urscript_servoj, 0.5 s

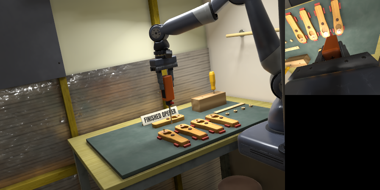R joints -40 26 75 0 79 35, 410 293 235, -1 0 -100, -8 100 0, 42. Torso joints 519. Base. Camera -534 847 437, 89 -41 -20, -44 -88 -15
servoj([-0.6950, 0.4532, 1.3164, 0.0038, 1.3755, 0.6187])
rq_move(158)
set_torso([0.519])
set_base([0.000, 0.000, 0.0000])

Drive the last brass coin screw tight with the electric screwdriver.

servoj([-0.7665, 0.5281, 1.2052, 0.0053, 1.4102, 0.7476])
rq_move(181)
